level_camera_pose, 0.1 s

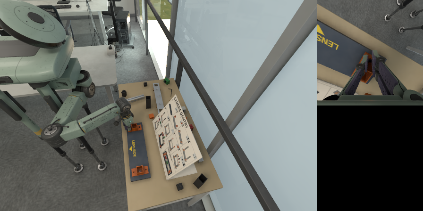R -178 900 561, 0 100 0, -67 0 74, 9. Base. Camera 939, 3 76 65, 100 -4 0
R456725390500600500433500574009 B500500500

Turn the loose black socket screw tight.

R455725391500600500473500596000
